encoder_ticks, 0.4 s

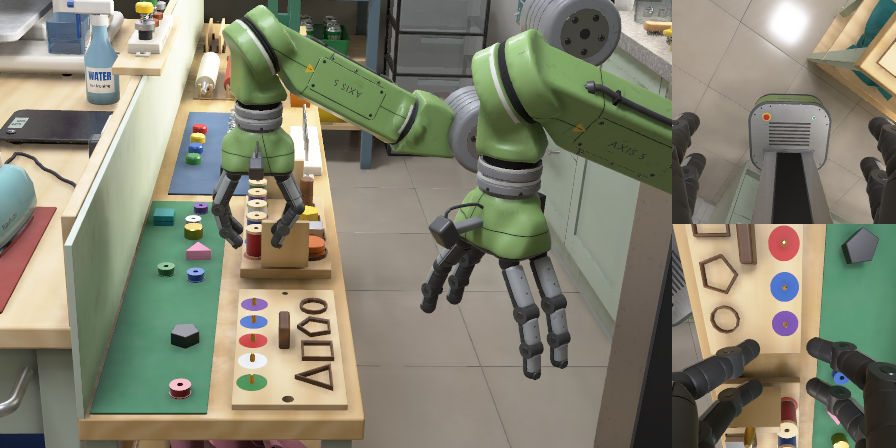R joints 26 -7 32 93 105 162 112, 410 -373 113, -2 -3 -100, 85 -52 0, 36, tips 18 -26 147, 18 26 147, -18 26 147, -18 -27 147. L joints -27 -36 82 66 121 147 -122, 387 38 162, 0 0 -100, 0 -100 0, 126, tips 18 74 147, 18 -74 147, -18 -74 147, -18 74 147. Torso joints 763. Base. Camera 1023 626 636, -55 -74 -40, -81 58 4
2349,1973,2408,3101,3248,3887,3321,36,18,-26,147,18,26,147,-18,26,147,-18,-27,147,1735,1643,2979,2799,3421,3720,662,126,18,74,147,18,-74,147,-18,-74,147,-18,74,147,763,0,0,2048

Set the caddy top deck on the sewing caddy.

2195,2036,2229,3189,3349,3797,3572,36,18,-26,147,18,26,147,-18,26,146,-18,-26,147,1735,1642,2979,2799,3421,3720,662,126,18,74,147,18,-74,147,-18,-74,147,-18,74,147,763,0,0,2048
